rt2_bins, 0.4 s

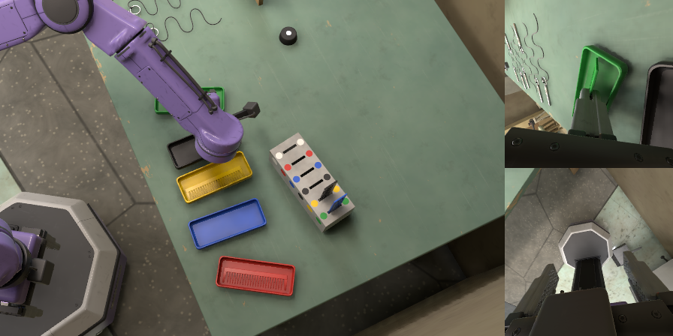R 357 -85 216, 0 0 -100, 0 -100 0, 94. L 512 342 27, -37 63 -68, 12 -69 -71, 2. Camera 694 -160 1098, -4 33 -94, 99 15 1

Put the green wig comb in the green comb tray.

0 128 128 128 128 128 128 0 128 128 128 128 128 128 217
